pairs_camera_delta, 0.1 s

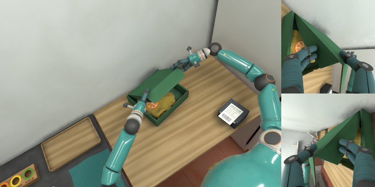R 193 -140 1229, -86 41 31, 40 15 90, 58, tips 0 -38 146, 12 37 147, -12 38 147. L 25 16 1161, 27 -57 78, 25 -74 -63, 59, tips 0 39 145, 12 -37 147, -12 -37 146. Base. Camera 1189, -15 -54 -83

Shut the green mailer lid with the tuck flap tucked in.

R: position x=+3 y=+4 z=+2 rotation rx=+0.2 ry=-1.5 rz=-0.8 grip=-1 thumb thumb_x=+0 thumb_y=+0 thumb_z=+0 index index_x=+0 index_y=+0 index_z=+0 middle middle_x=+0 middle_y=-1 middle_z=+0 | L: position x=+3 y=+5 z=+3 rotation rx=+1.4 ry=-0.6 rz=+1.1 grip=-2 thumb thumb_x=+0 thumb_y=-1 thumb_z=+1 index index_x=+0 index_y=+0 index_z=+0 middle middle_x=+0 middle_y=+2 middle_z=+1
